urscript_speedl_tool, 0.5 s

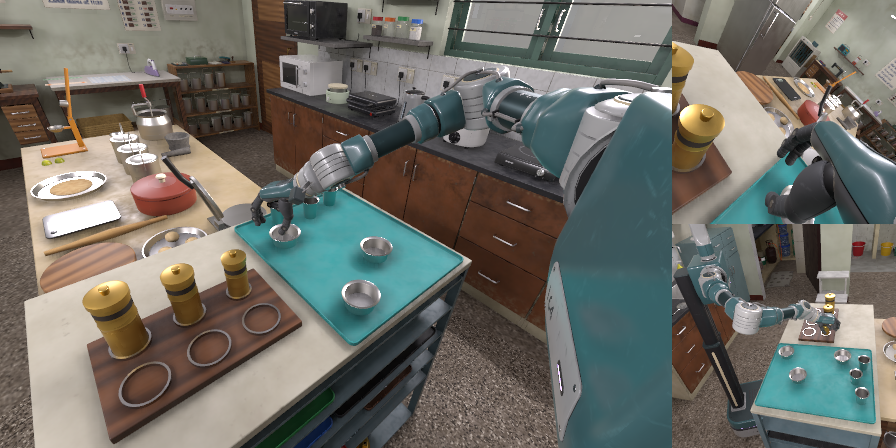R -132 423 615, -19 98 7, -90 -20 38, 42, tips 15 20 125, 24 78 126, 7 76 126, -10 40 66, -21 39 60. Base. Camera 559, 3 56 83, 100 -5 0

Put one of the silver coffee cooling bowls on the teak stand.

speedl(in_tool([-0.198, -0.059, 0.091, -0.28, 0.18, -0.59]), a=5)
rq_move(202)
set_thumb([0.002, 0.015, -0.002])
set_index([0.000, -0.017, 0.000])
set_middle([0.000, -0.016, -0.002])
set_ring([0.000, 0.000, -0.002])
set_little([0.000, 0.000, 0.000])
set_base([0.000, 0.000, 0.000])
